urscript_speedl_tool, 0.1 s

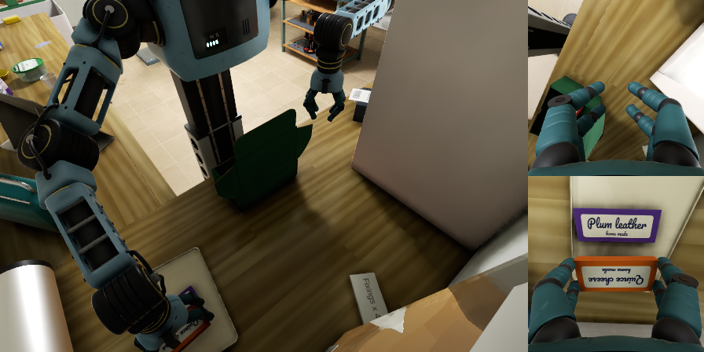R -208 595 110, 0 100 0, 75 0 67, 106, tips 19 -60 131, 19 62 132, -19 61 131, -19 -61 132. L 140 480 641, 0 100 1, 96 0 -28, 30, tips 18 23 131, 19 -23 131, -19 -23 131, -19 23 131. Base. Camera 656, -5 76 65, 100 6 0

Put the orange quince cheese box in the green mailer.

speedl(in_tool([0.199, 0.086, -0.074, 0.02, -0.02, 0.09]), a=5) # right
rq_move(47) # right
set_thumb([0.000, 0.000, 0.000]) # right
set_index([0.000, 0.000, 0.000]) # right
set_middle([0.000, 0.000, 0.000]) # right
set_ring([0.000, 0.000, 0.000]) # right
speedl(in_tool([0.000, 0.000, 0.000, 0.00, 0.00, 0.00]), a=5) # left
rq_move(186) # left
set_thumb([0.000, 0.000, 0.000]) # left
set_index([0.000, 0.000, 0.000]) # left
set_middle([0.000, 0.000, 0.000]) # left
set_ring([0.000, 0.000, 0.000]) # left
set_base([0.000, 0.000, 0.00])
